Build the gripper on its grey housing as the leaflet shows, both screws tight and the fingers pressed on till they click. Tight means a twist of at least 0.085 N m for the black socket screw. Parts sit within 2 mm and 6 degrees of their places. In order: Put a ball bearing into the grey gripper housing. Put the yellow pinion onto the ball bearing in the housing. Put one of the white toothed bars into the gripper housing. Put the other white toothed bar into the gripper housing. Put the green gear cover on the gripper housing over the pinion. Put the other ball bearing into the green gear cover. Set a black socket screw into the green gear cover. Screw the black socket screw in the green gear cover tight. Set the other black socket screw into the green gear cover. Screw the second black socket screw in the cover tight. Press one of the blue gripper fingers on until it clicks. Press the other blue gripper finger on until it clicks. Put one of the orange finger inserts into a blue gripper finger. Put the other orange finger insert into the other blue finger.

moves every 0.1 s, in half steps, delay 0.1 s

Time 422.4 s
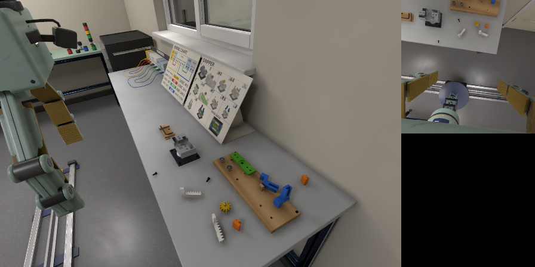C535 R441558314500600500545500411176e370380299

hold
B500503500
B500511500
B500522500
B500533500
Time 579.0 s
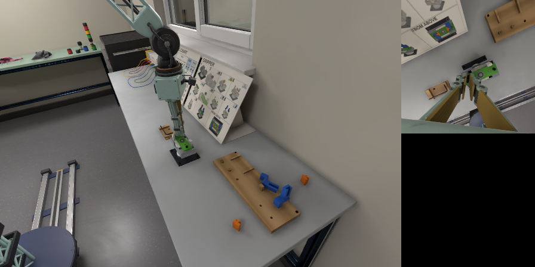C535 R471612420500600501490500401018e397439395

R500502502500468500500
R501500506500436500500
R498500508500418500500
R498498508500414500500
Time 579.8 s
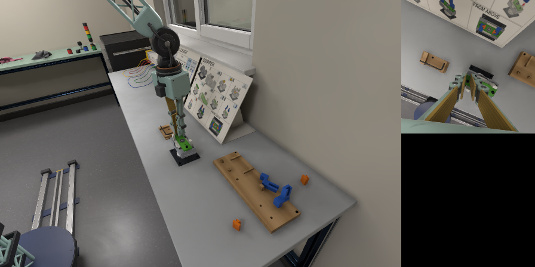C535 R470613422500600500580500440014e396439396

R491498502502420500500
R493500503500420500500
R493500503500418500500
R492500500500418500500
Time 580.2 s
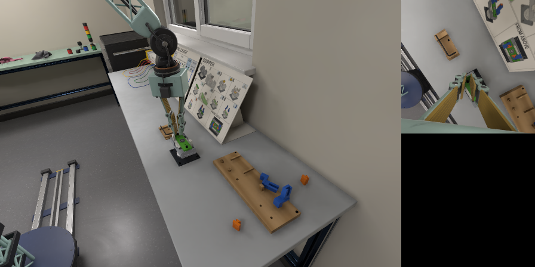C535 R468612423500600501600500496014e395438397

R492500498500424500486
R496500499500454500500
R500500500500492500500
R504502501500536500500
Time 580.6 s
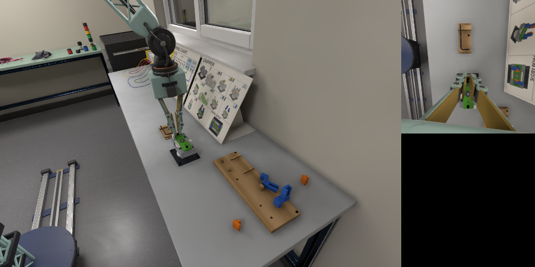C535 R467612422500600500595500530008e395438397

R506502501500568500500
R508502500500582500500
R506502499500582500500
R507502497500582500500
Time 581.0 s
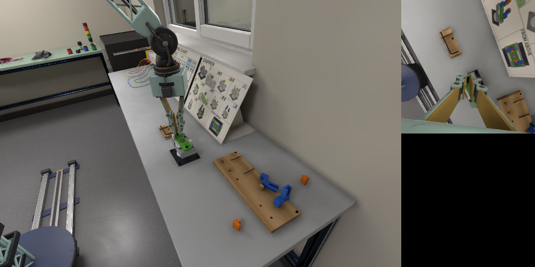C535 R469612422499600500597501476007e396439397

R507502495500582500500
R505502495500582500500
R505502495498582500500
R504502493498584500500
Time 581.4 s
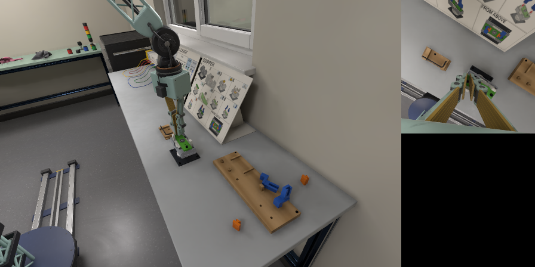C535 R470612421499600501560501420007e397439396

R504502493498586500500
R502502492500586500500
R502502492498584500500
R500502492498574502510
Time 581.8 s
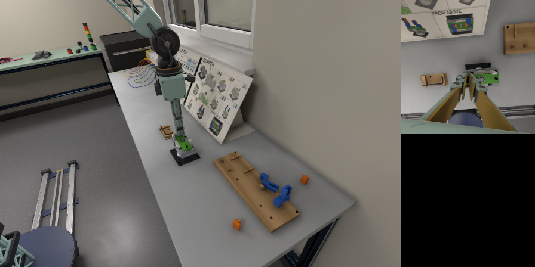C535 R471612420500600501509501400007e397439395

R499502496498540500506
R500502500500498500500
R501502504500456500500
R501500506500428500500
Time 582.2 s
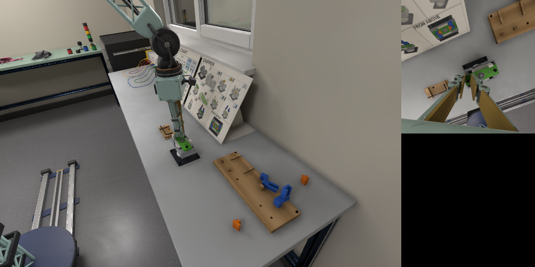C535 R471613420499600501504501400014e397440395

R498500508500414500500
R496498507500414498500
R496500507500416498500
R494500507500416500500
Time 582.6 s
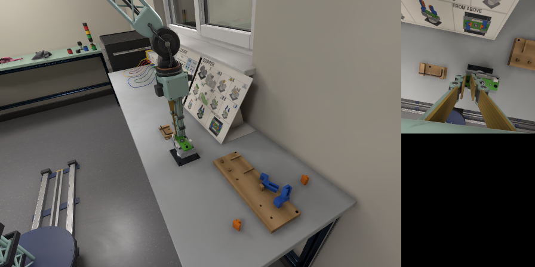C535 R470612421500600500562500422014e396439396

R493500505500418500500
R493500505500420500500
R493498505500418500500
R493500503500418500500
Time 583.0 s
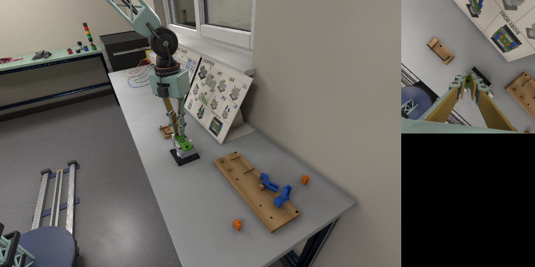C535 R469613422500600500596500472014e396439397

R492500500502420500500
R492500498502418500500
R494500499500434500486
hold
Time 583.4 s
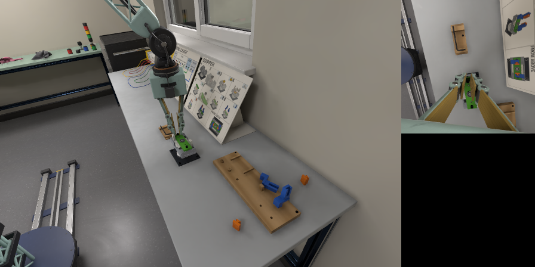C535 R467612422500600500596500528012e395438397

R500500500500510500500
R504502501500550500500
R506502501500574500500
R508502500500582500500
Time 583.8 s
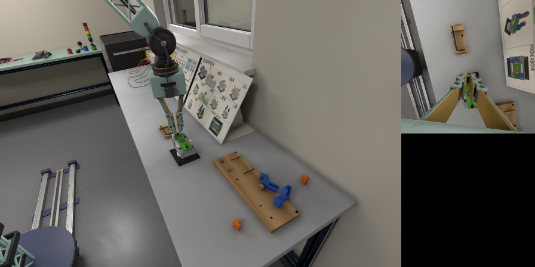C535 R468612422500600500600500501007e395438397

R508502500500584500500
R507502497500584500500
R507502495500582500500
R505502495500582500500
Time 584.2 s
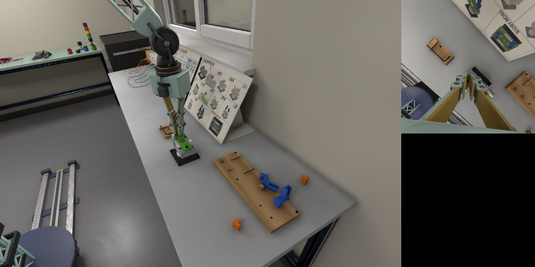C535 R470612422499600501582501443007e396440396

R505502495498582500500
R504502493498584500500
R504502493498584500500
R502502492500586500500
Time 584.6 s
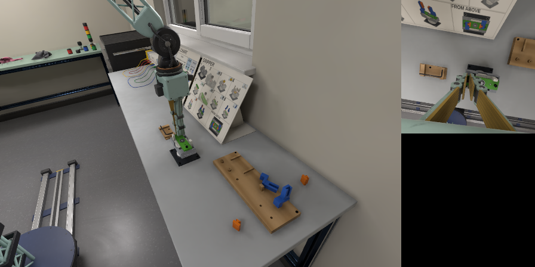C535 R471612421499600501534501406007e397440395

R502502492498586500510
R499502494498562500506
hold
R500502502500480500500
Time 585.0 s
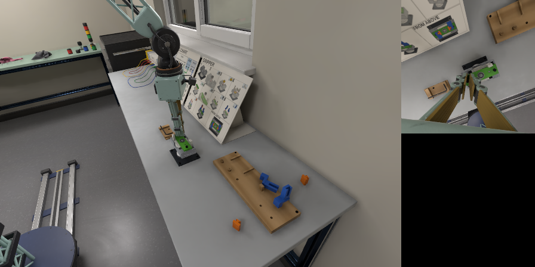C535 R471612419500600501490500400014e397439395

R501502504500442500500
R501500506500420500500
R498500508500414500500
R496500507500414500500
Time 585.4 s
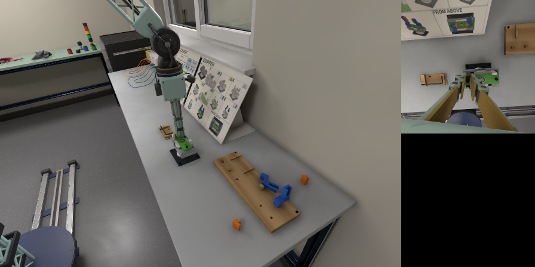C535 R471613421499600500541501409014e397440395

R494498507500416498500
R494500507500416498500
R495500505500418500500
R493500505500418500500
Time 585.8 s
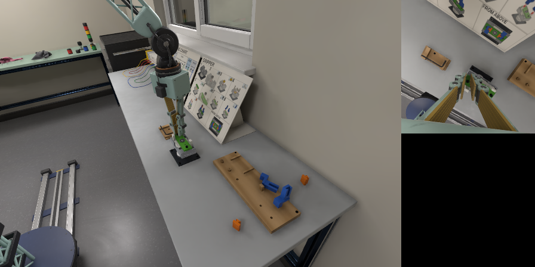C535 R470613422500600500587500450014e396439396

R491500502502420500500
R491500502502420500500
R494500501500418500500
R492498500500420500486
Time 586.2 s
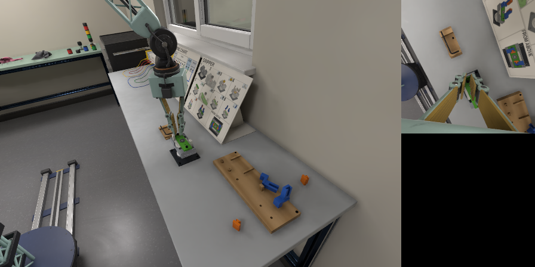C535 R468613422500600501600500508014e396439397

R494500499500448500500
R498502498500484500500
R504502501500528500500
R506500501500562500500
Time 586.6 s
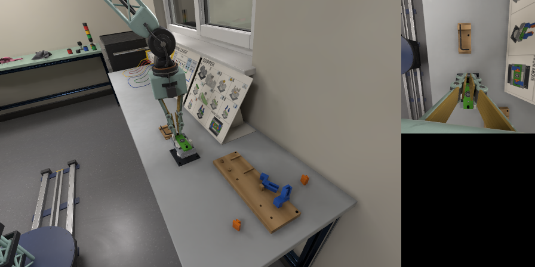C535 R468613422500600500599500517008e395438397

R508502500500580502500
R508502500500584500500
R507502497500582500500
R507502497500582498500
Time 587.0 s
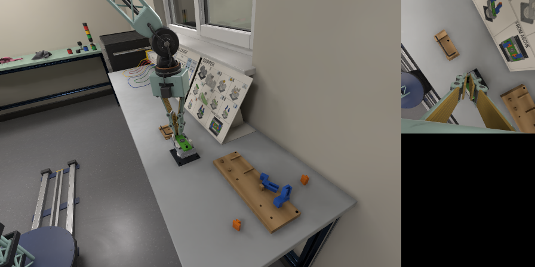C535 R469613422499600501593501464007e396439396

R507502495498582500500
R505502495498582500500
R505502495498582500500
R504502493500584498500
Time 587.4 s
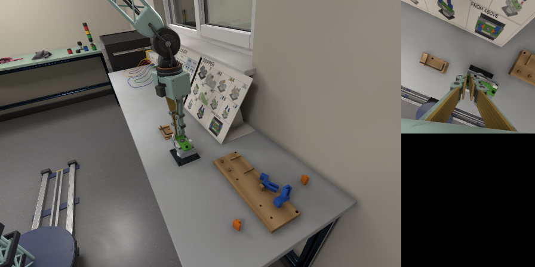C535 R470613421499600500556501417007e397440396

R504502493500584500500
R502502492498584500500
R502502492498580502500
R499502496498550500500
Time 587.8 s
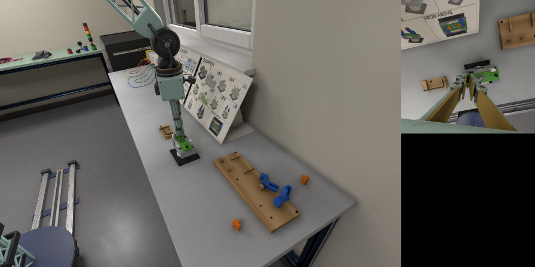C535 R471613420499600500497500400007e397440395

R500502498500518500500
hold
R500502500
R500500500
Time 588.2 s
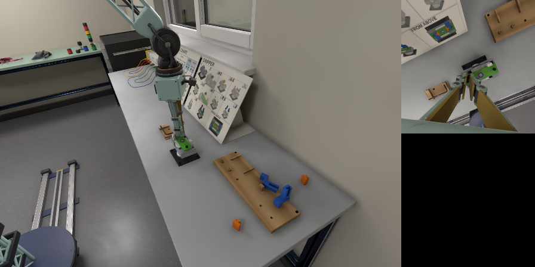C535 R471613419499600501489500401007e397440395

hold
R500500500500500500500
hold
R500500500500500500510
R500502500500498500506
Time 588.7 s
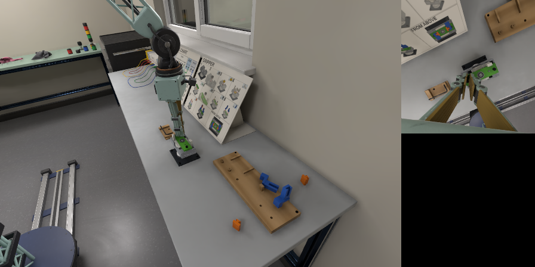C535 R471613419499600500489500401007e397440395

R500502500500492500500
R500504502500468500500
R501500506500436500500
R498498508500418500500
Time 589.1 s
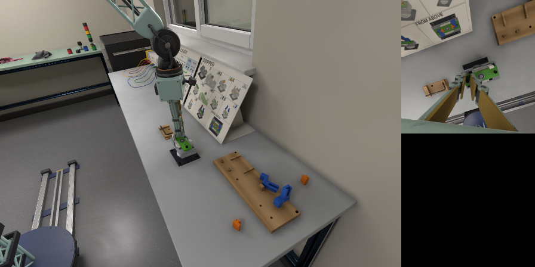C535 R471613420499600500513500401014e397440395

R498500510500414500500
R496500507500416498500
R494500507502416498500
R495498505502416500500
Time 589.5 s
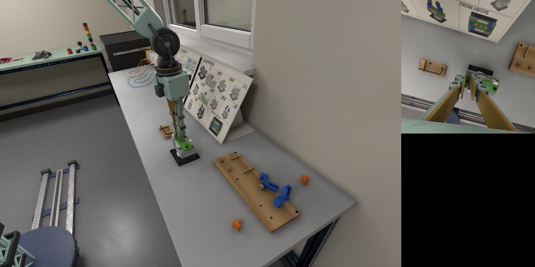C535 R470613422500600501570501428014e396439396

R493500505500418500500
R493500505500418500500
R491500502500420500500
R494500501500420500500
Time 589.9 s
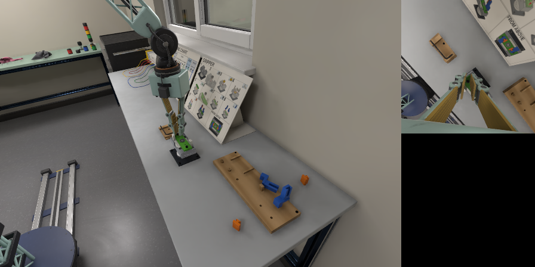C535 R469613422499600500598501481014e396439397

R492500500500418500500
R492500500500424500486
R496500499500456500500
R500500500500492500500
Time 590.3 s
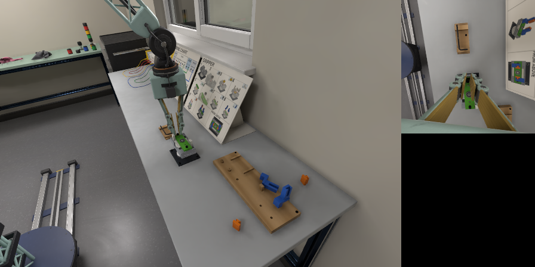C535 R467613422500600500595500531009e395438397

R502500500500534500500
R506500501500566500500
R508500500500582500500
R509500498500584500500
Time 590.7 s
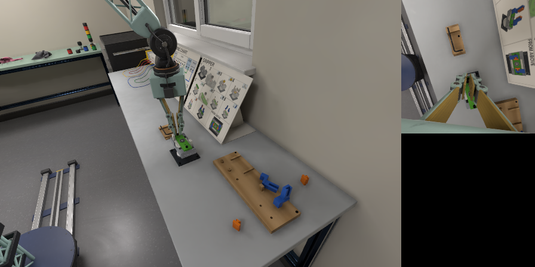C535 R468613422499600500600501491008e396439397

R507500497500582500500
R507500495500582498500
R505500495498582498500
R505500495498582500500
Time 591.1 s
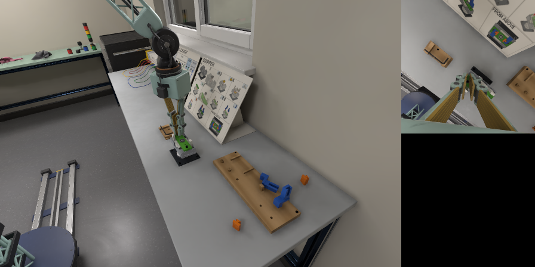C535 R470613422500600501576501435008e396439396

R505500495498582502500
R504500493500584500500
R502500492500584498500
R502500492498584500500
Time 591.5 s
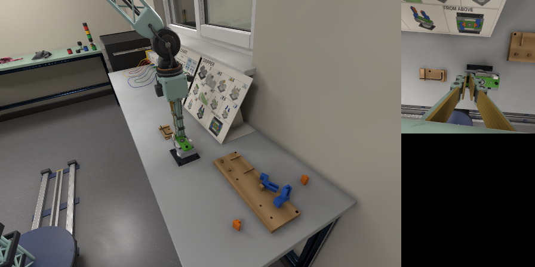C535 R471613420501600502524502403008e397439395

R502500492497574503510
R501500496497540503505
R500500500500500500500
R499500506500456500500
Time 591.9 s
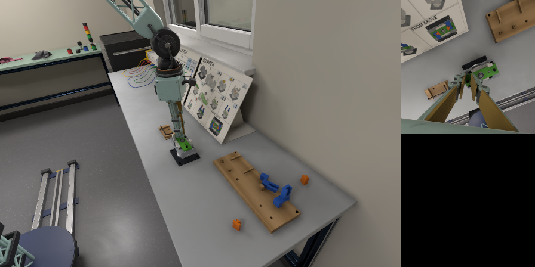C535 R471613420499600501493501400018e397440394

R499500506500426500500
R498502508500414500500
R498500508500414498500
R496498507500416498500
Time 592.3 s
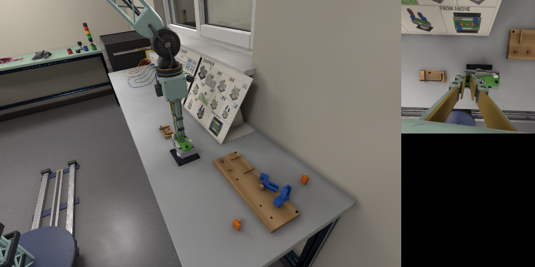C535 R470613421499600501550501413013e397440396

R494500507500416500500
R493500505500418500500
R493500505500418500500
R493498503500418500500
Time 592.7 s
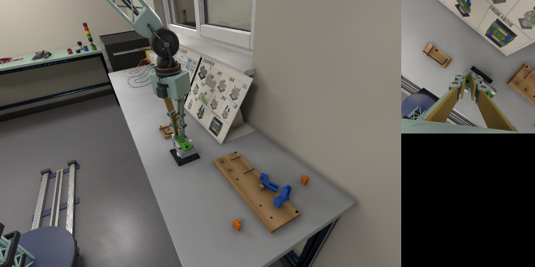C535 R469613422500600500591500458013e396439397

R493500503500418500500
R492500500502418500500
R492500500502418500500
R494500499500436500487
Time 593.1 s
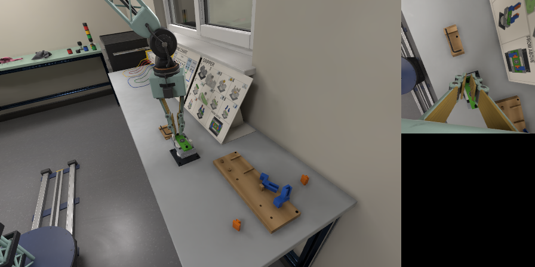C535 R468613422499600501598500518013e396439397

hold
R500500500500510500500
R504500501500550500500
R506500501500574500500
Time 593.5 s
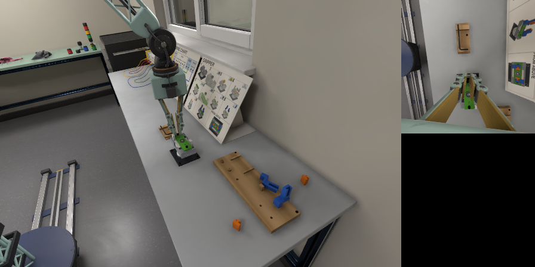C535 R468613422500600500599500516009e396439397

R508500500500582500500
R509500498500584500500
R507500497500582500500
R507500497498580498500
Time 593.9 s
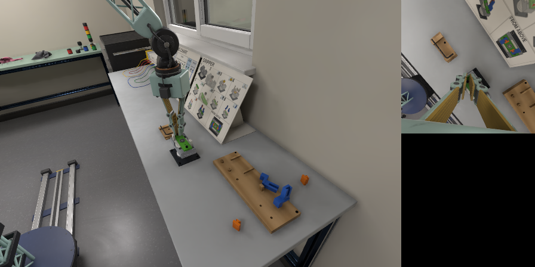C535 R469613422499600501590501456008e396440396

R505500495498580500500
R505500495498582500500
R504500493500584500500
R504500493500584500500
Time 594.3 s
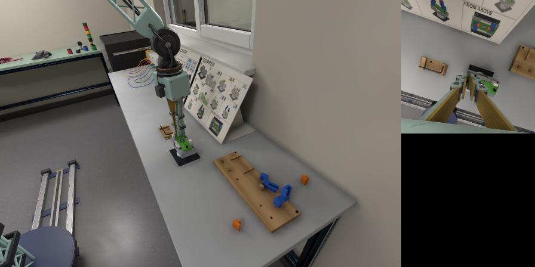C535 R470613421499600501548501412008e397440395

R502500492498586500500
R502500492498584502510
R499500494498562500505
hold
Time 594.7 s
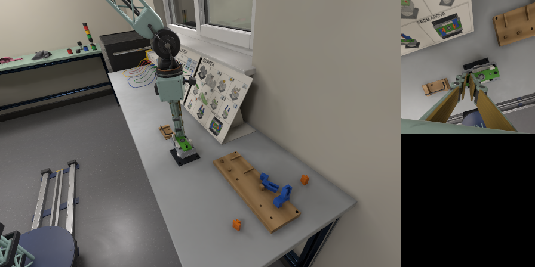C535 R471613419499600501493501400008e397440394

R500500502498480500500
R499500506500440500500
R498500508500420500500
R498500508500414500500
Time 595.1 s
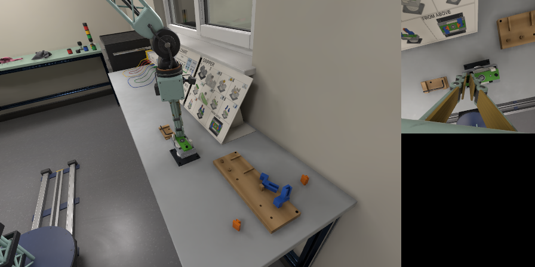C535 R471613420500600500525500403014e397440395

R498500508500414500500
R496500507502416500500
R494500507502418500500
R493500505500418500500
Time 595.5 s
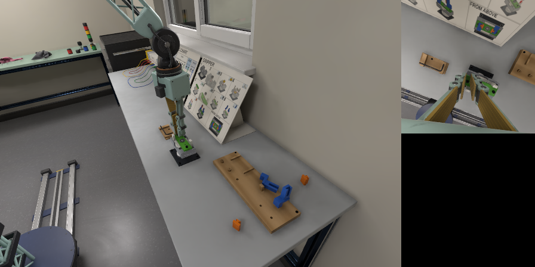C535 R470613422499600501582501443014e397440396

R493500503500418500500
R493500503500418500500
R491500502500418500500
R491500502502418500500
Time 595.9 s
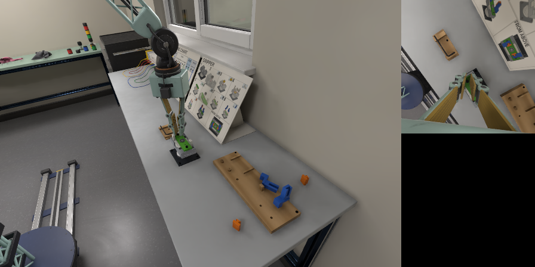C535 R468613422499600500600501501014e396439397

R492500498502422500486
R497500497500448500500
R498500500500484500500
R502500502500528500500
